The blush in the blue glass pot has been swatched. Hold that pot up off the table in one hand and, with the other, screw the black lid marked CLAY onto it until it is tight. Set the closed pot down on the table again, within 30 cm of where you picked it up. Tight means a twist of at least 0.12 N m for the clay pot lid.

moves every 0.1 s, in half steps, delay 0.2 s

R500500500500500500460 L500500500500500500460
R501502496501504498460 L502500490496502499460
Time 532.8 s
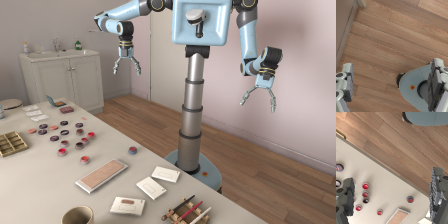C524 R447576537500600499600500492104e404514604 L597590468480594471410494543104e616565560

R502504490502510494460 L502500473489504496460
R506508481502520490467 L506498453480508492461
R506512470503528486500 L508496436472512489500
R509516467503532482500 L512494427467514487500
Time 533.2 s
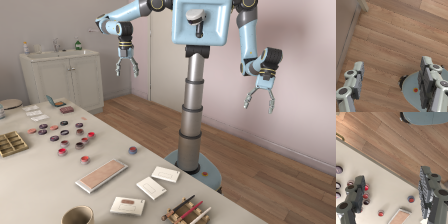C524 R448576536502600500599498488073e406517605 L598590464481592467411498545074e616565559

R510516465505534483500 L513492425465514484500
R510516465505534483500 L512488427466514482500
R510516465503534482500 L510486431467514480500
R507516466503534482500 L511484435468512478500
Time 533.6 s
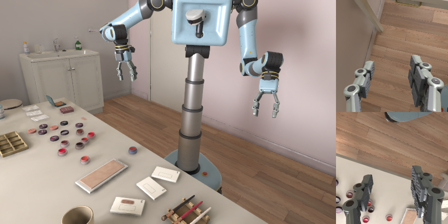C524 R449579530513599501594488468060e412529603 L599589452485586451415514551055e614564557

R507514466503534482500 L511482440468512478500
R510514465505534483500 L510480442468514477500
R508514464505534483500 L512478444471514475500
R508516464503534482500 L510476448471512475500
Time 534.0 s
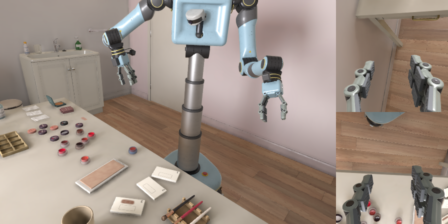C524 R451583522528596499579476444060e416536600 L602586437491573433425540553055e612563554

R508516464502534484500 L507474451471512475500
R508514464504534484500 L505474455472512474500
R509514462505534483500 L504472457473512472500
R508514464503534482500 L504472458473512472500
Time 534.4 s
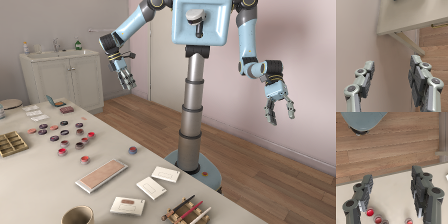C524 R452586514539592494559470426060e420541597 L603581426496560420439562549055e611562551

R508516464503534482500 L500470461473510472500
R508514464503534482500 L499468465474510473500
R506514464503534482500 L498468467474510473500
R506514464504534484500 L496470468475510471500
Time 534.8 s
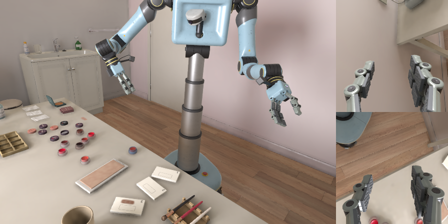C524 R454589506549586486536466413060e424545594 L604575417500544410457581540055e609561549

R508514464505534483500 L491468473475510471500
R506514464503536482500 L490468477475510471500
R506514464503536482500 L489468478475508471500
R506514464504534484500 L487466480477508471500
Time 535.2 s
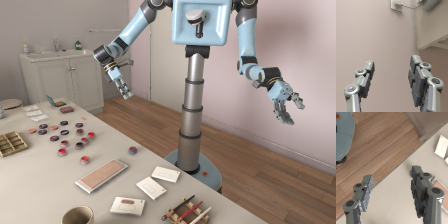C524 R455592499555580476509466406060e427548592 L603569411500528404477594527055e607560546

R506514464505534483500 L484466481478508470500
R506514464503534482500 L483468483476508469500
R506514464503534482500 L482468486475508471500
R506514464502534484500 L478466489475508471500
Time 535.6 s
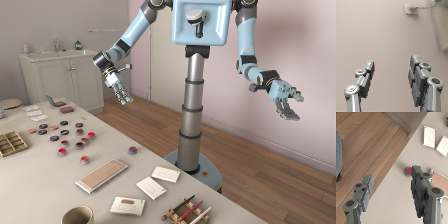C524 R456595491557574465481470406060e431551591 L600562406499512401499599512055e605559544

R506514464505534483500 L475466492477508471500
R506514464505534483500 L474468496478506470500
R504514463503534482500 L471468497475506471500
R503514465502534484500 L470470499475506471500
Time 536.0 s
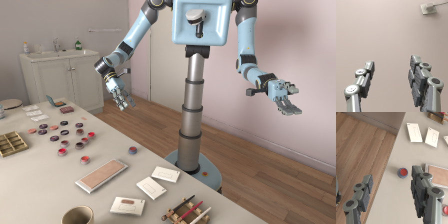C524 R457598484557569454459475412060e435554590 L596556404495497400518598496055e604558542

R503516465505536483500 L470470501475506471500
R504514463505536483500 L467472502475506471500
R506514464505534483500 L465472506474506473500
R503514465504532484500 L465472507474506473500
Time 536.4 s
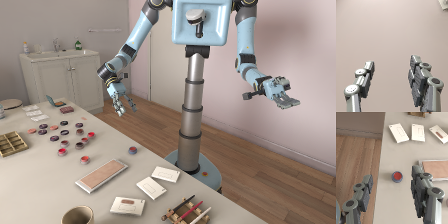C524 R458602476552562442434486426060e440557588 L589549404488480403540588476055e602556540

R503514467504532484500 L464474509474506473500
R502512473503526488500 L470480510478506478500
R503506482501518492500 L479488509486504486500
R501502492500510496500 L490492504492502493500
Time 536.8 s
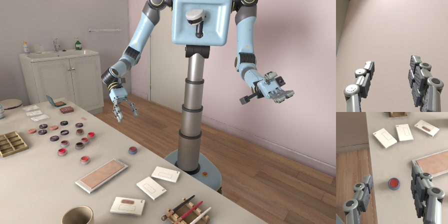C524 R459605468545558432418497443060e446560585 L582544405479466408555573460055e600555538

hold
R499500502500502500500
hold
hold
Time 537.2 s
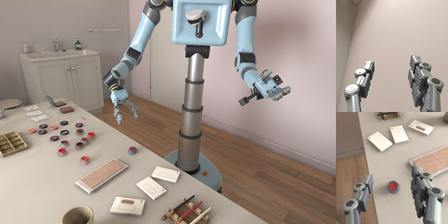C524 R459605466542557430414500448060e448561585 L580543406476462411558568456055e600554537

hold
R500504500 L499504502
R500518500e501518498 L499518502e499518502
R500534500e500536500 L500534500e499536502
R502550501e500548500 L500552500e500548500
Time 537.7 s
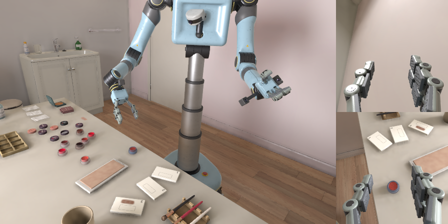C524 R459605467542557430414500449060e449561585 L580543406476462411558569456055e600554537

R500556500e503548497 L500556500e501546498
R500550500e501546498 L502550501e500546500
R500544500e500544500 L502544501e500546500
R500540500e497544501 L500540500e500546500
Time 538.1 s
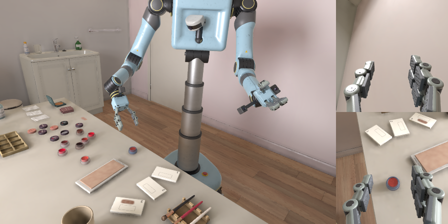C524 R459615467542557430414500449060e449570585 L580553406476463410558569456055e600562537

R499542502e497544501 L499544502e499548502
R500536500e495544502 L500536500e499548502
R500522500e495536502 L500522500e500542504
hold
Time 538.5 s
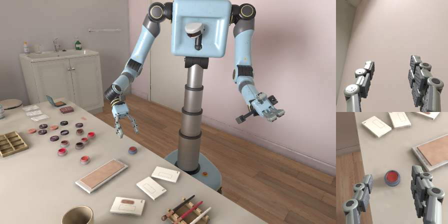C524 R459624467542557430414500449060e449579585 L580562406476462411558569456055e600572537

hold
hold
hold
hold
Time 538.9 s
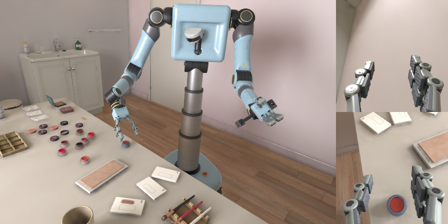C524 R459627466542557430414500449060e448583585 L580564406476462411558569456055e600577537

R482498508
R464496516500498500500
R457498522502484501500
R461500521504470501500
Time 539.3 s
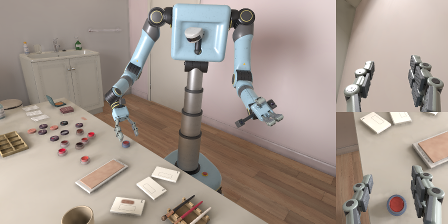C524 R458627467542557430414500449060e447583585 L580565406476463411558569456055e600577537

R468498515503462503500
R475496514501460503500
R482496512501460503500 L501500503
R487500510503460503500
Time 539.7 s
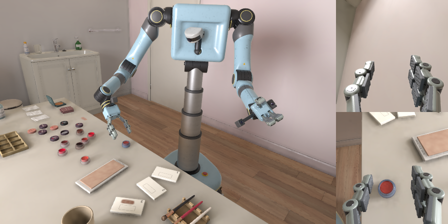C524 R450627471553559439424500435060e440578582 L580565406476462411558569456055e600577537

R493504508504460506500
R498506506504460506500
R502508505503460503500
R507512503503462503500
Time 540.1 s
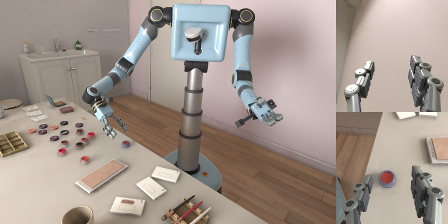C524 R447627473566561457446499416060e438574570 L580565406476463411558569456055e600577537

R518524499503474503500
R526536495503486503500
R530540495501494503500
R526534493
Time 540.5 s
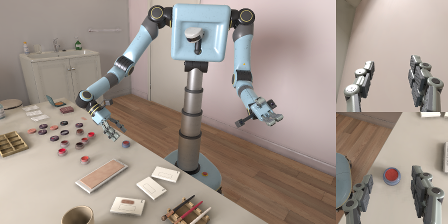C524 R448629473573563474467500406060e441569555 L580565406476463410558569456055e600577537

R517524496
R510514496500500500500
R504506500
hold
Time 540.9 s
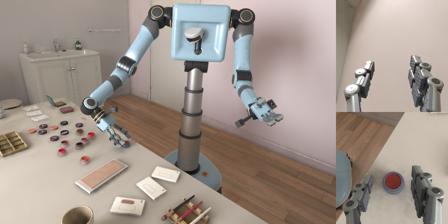C524 R453637472574564478471500404060e445568550 L580565406476463411558569456055e600577537

hold
hold
R500500500500500500460
R500500500500500500460
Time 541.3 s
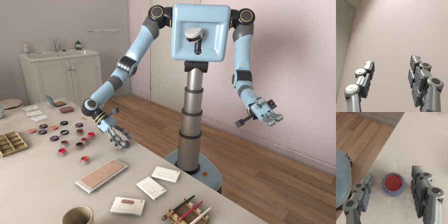C524 R454638472574564478471500404060e446568549 L580565406476462411558569456055e600577537

R500498500500500500460
R500498500500500500460
R500500500500500500460
R500500500500500500490
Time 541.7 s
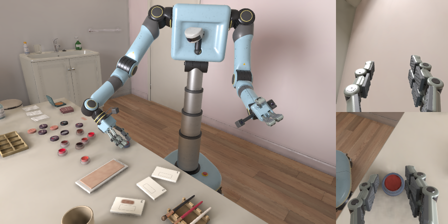C524 R454638472574564478471500404042e446568549 L580565406476462411558569456055e600577537

R499500502500500500490
R499500502500500500490
hold
hold
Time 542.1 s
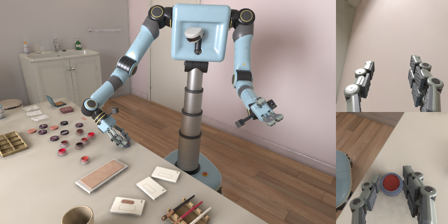C524 R454638472574564478471500404035e446568548 L580565406476462411558569456055e600577537

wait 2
R505480498 L493498508494500498500
R510456496 L486500518488500493500
R526428493502504494500 L478500534478502489500
R542412491504508484500 L472500543473502487500
R556408488506510479500 L469502546471502486500
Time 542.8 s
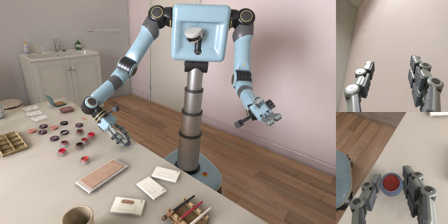C524 R455636471573564478471500404035e445570552 L579565407475461412558567454055e599577538

R562410484506510479500 L467502545471502486500
R568414482508510480500 L467502545469504486500
R572416481508510480500 L467502545469504486500
R575420480506510479500 L467502545469502486500
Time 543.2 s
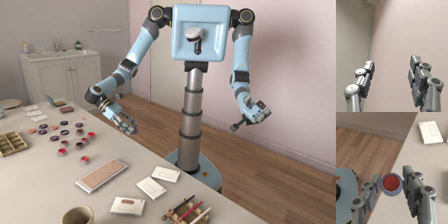C524 R465616469578557475465507407035e445574558 L572565416469446422564549441055e598578539

R575420478506510479500 L467500545469502486500
R575422478506510479500 L466500547469504486500
R575424478508510480500 L467502545469504486500
R577426479508510480500 L465502544469504486500
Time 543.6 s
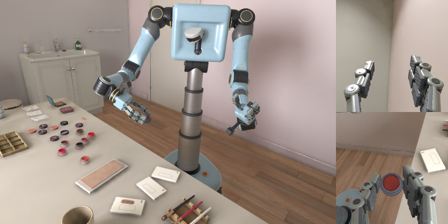C524 R478602465583549472461516410035e450576559 L566566424463435433567531433055e596577538

R577426479506510479500 L465500544470504484500
R577426479506510481500 L464502546470502484500
R579428480506510481500 L466502547469502486500
R579428480507512481500 L465500544469504486500
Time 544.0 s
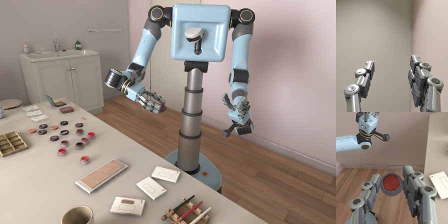C524 R496585460587537468457528414035e457578556 L559567434453427451568506427055e595575535

R579432480507512481500 L465500544470504484500
R582432479507510481500 L463498543470504484500
R582434479506510481500 L463498543469502486500
R581436481506510481500 L464494537471502486500
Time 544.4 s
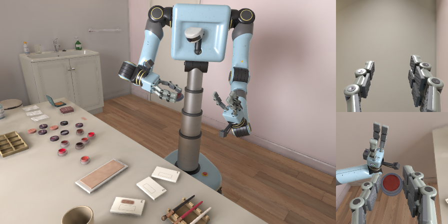C524 R512570456589527463455538420035e468580553 L551567443445423468566483427055e594573532

R575446485505510483500 L465492533473502487500
R558466489505506487500 L473490524480504490500
R539484494504504491500 L482490512488502493500
R518496499 L492494503493500495500
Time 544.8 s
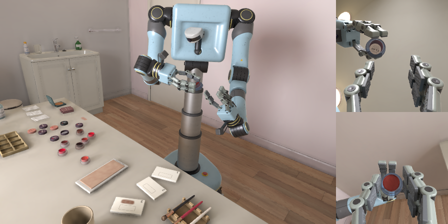C524 R527559452589518458455547424035e483579549 L545567451438424482563465431055e592570530

hold
L500498500
hold
L498498499
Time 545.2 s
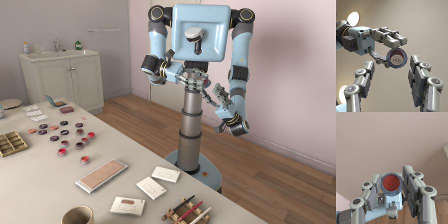C524 R534556451589514456456551426035e488579549 L542565453434426489561456434055e592570529

L496490494
L494480489502500501500
L489474489
L486476492
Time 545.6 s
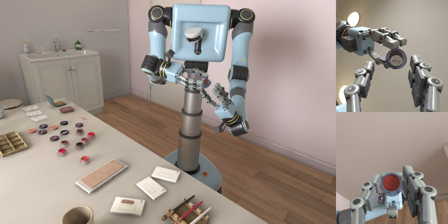C524 R534556451589514456456551426035e488579549 L541565452434426489561456434055e591569528

L487482495
L493488497
L496496500
hold
